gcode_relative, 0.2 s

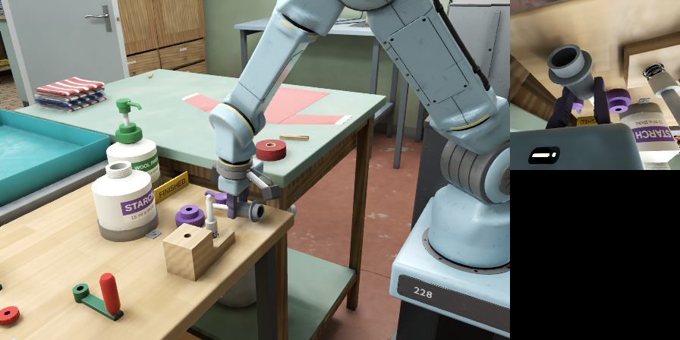R 255 -405 36, 0 -12 -99, 100 5 -1, 30. Base. Camera 844 51 475, -75 -51 -43, -55 84 -4

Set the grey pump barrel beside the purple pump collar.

G91 G1 X-0.2 Y-0.6 Z-10.4 A0.7 B-0.5 C-1.9 S0.3
